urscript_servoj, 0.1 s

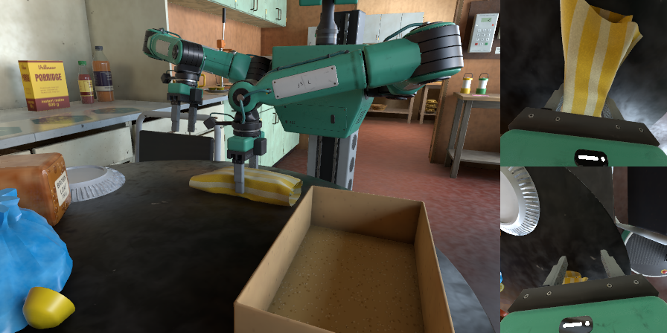R joints 121 58 -115 125 -86 76 -32, 500 -261 122, 21 2 -98, -97 -10 -21, 66. L joints 100 17 -106 94 99 -76 -9, 573 3 25, 0 0 -100, -99 -11 0, 64. Torso joints 450. Base. Camera 1193 390 303, -81 -50 -31, -52 85 0
servoj([2.1205, 1.0200, -2.0124, 2.1902, -1.5048, 1.3308, -0.5531]) # right
rq_move(102) # right
servoj([1.7464, 0.2900, -1.8581, 1.6356, 1.7204, -1.3229, -0.1535]) # left
rq_move(105) # left
set_torso([0.450])
set_base([0.000, 0.000, 0.0000])

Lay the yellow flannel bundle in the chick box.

servoj([1.7529, 0.2902, -1.8520, 1.6351, 1.7277, -1.3329, -0.1552]) # left
rq_move(128) # left
set_base([0.000, 0.000, -0.0001])
